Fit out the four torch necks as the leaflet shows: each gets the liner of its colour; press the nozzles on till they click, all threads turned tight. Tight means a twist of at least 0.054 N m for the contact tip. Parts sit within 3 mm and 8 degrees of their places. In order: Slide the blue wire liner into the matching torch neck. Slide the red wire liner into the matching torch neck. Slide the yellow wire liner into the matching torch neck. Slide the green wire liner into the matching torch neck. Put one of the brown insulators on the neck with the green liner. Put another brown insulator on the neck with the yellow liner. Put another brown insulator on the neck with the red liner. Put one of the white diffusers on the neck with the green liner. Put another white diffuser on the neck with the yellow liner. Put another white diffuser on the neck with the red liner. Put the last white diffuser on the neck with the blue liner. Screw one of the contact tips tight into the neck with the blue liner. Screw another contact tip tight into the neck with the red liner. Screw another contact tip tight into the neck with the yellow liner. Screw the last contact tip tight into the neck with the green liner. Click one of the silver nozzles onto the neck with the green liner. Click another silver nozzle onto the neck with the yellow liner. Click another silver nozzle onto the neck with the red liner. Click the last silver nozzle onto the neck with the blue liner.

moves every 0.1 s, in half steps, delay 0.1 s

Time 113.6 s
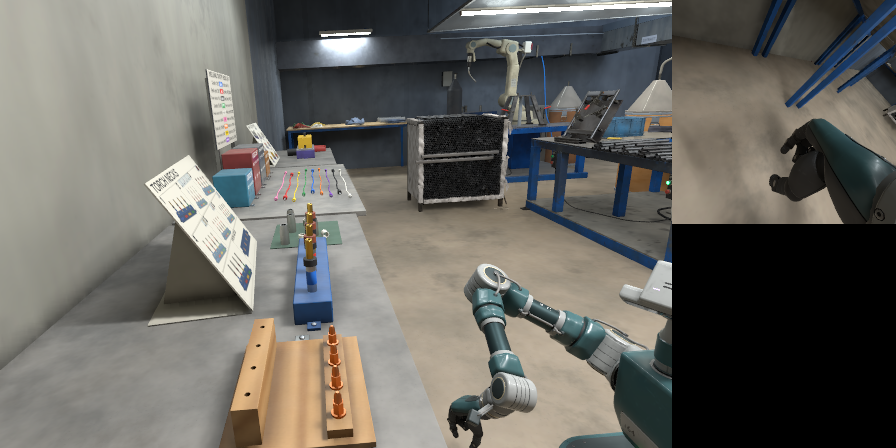C516 R568701457499600499444500583021t515522625i516572626m506543574r490540566l479539560e597627513

hold
B499499501
B497497503
B494494505
B491491507
B487489509
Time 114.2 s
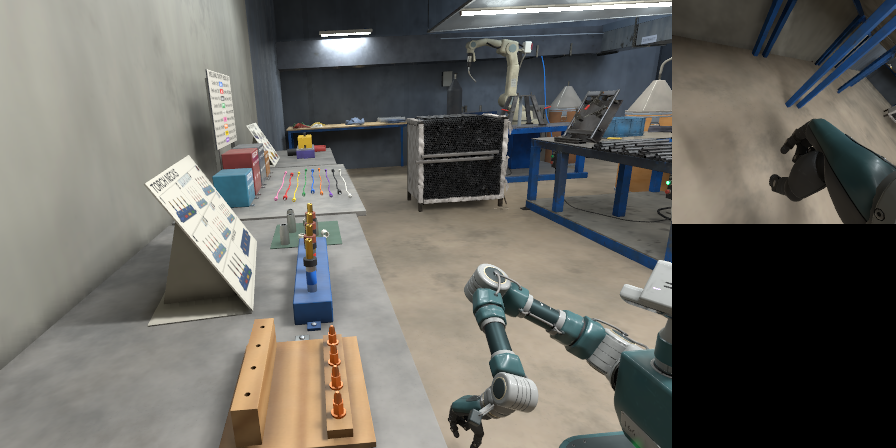C516 R569701457499600500443500582021t515522625i516572626m506543574r490540566l479539560e597627513

B485487511
B482485513
B480482514
B477479516
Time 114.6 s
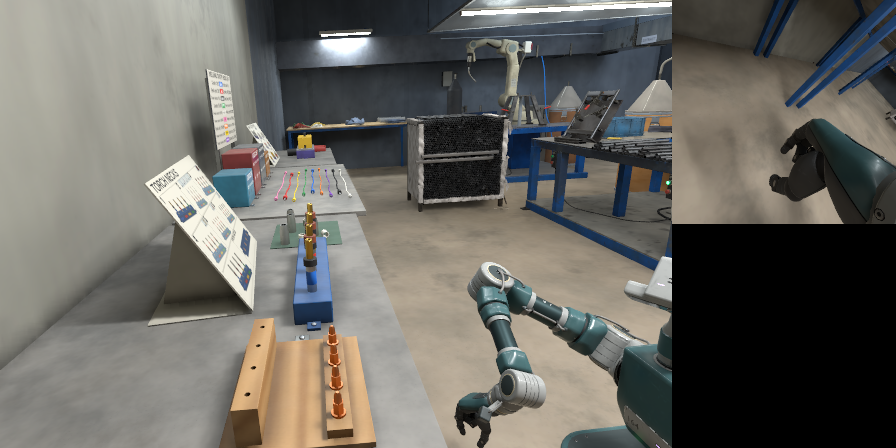C516 R574701459499600499441500581021t515522625i516572626m506543574r490540566l479539560e600627516

B474477518
B472475521
B469473523
B467470524
